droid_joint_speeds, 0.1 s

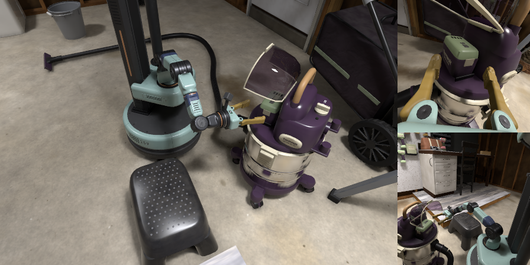R joints 49 64 66 85 88 51, 475 -137 443, 73 68 -10, 68 -73 0, 87. Torso joints 140. Camera 508 -831 1038, -23 64 -73, 94 34 -1

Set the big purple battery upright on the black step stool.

[-0.21, 0.48, -0.70, 0.23, 0.01, 0.22, 0.13, 0.000]
